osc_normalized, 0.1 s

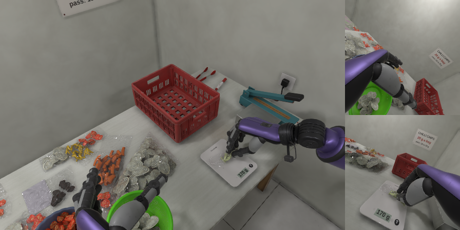R 719 -322 62, 28 29 -92, 95 4 30, 0, tips 27 65 217, 37 91 220, 7 90 219, -21 88 213, -48 91 191. L 730 178 371, 62 -73 -29, -74 -66 11, 168, tips 26 19 216, 37 -182 218, 7 -183 219, -22 -184 213, -49 -181 180. Camera 385 263 937, 56 -42 -71, -64 -77 -4

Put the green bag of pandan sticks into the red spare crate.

[0.013, 0.000, 0.089, 0.000, 0.000, 0.000, 1.00, 0.000, 0.000, 0.000, 0.000, 0.000, 0.000, 0.000, 0.000, 0.000, 0.000, 0.000, 0.000, 0.000, 0.000, 0.000, 0.000, 0.000, 0.000, 0.000, 0.000, 0.000, -1.00, 0.000, 0.000, 0.000, 0.000, 0.000, 0.000, 0.000, 0.000, 0.000, 0.000, 0.000, 0.000, 0.000, 0.000, 0.000]
